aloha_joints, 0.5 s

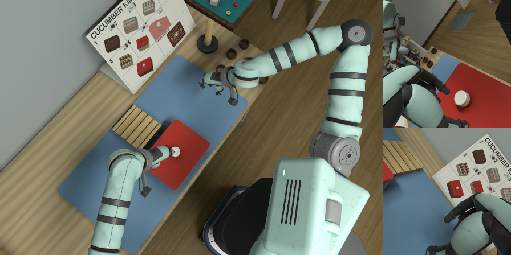R joints 133 86 -125 125 -125 50 -127, 514 -241 162, 1 0 -100, 98 18 1, 28, tips 13 11 104, 13 67 105, 6 37 62. L joints 98 59 -69 100 143 -76 -22, 482 59 190, 1 0 -100, 21 98 0, 31, tips 13 -9 104, 13 -68 105, 5 -37 62. Torso joints 168. Base. Camera 300 166 1105, 18 -26 -95, -80 -60 1
[1.704, 1.025, -1.207, 1.746, 2.499, -1.333, -0.390, 0.38, 0.013, -0.009, 0.104, 0.013, -0.068, 0.105, 0.005, -0.037, 0.062, 2.326, 1.493, -2.177, 2.183, -2.180, 0.872, -2.214, 0.35, 0.013, 0.011, 0.104, 0.013, 0.067, 0.105, 0.006, 0.037, 0.062, 0.168, 0.000, 0.000, 0.000]

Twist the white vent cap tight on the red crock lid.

[1.712, 1.063, -1.202, 1.759, 2.517, -1.345, -0.364, 0.37, 0.013, -0.010, 0.104, 0.013, -0.069, 0.105, 0.005, -0.037, 0.062, 2.327, 1.492, -2.177, 2.183, -2.180, 0.873, -2.214, 0.35, 0.013, 0.010, 0.104, 0.013, 0.067, 0.105, 0.006, 0.037, 0.061, 0.168, 0.000, 0.000, 0.000]
